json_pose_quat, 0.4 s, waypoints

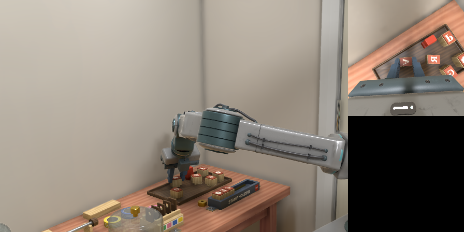R 727 63 37, 45 -18 -87, -36 -93 0, 30. Camera -575 1154 686, 74 -62 -25, -65 -76 -3
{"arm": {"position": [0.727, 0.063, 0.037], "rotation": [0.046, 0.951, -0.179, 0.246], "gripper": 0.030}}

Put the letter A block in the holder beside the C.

{"arm": {"position": [0.721, 0.061, 0.080], "rotation": [0.035, 0.959, -0.135, 0.248], "gripper": 0.001}}
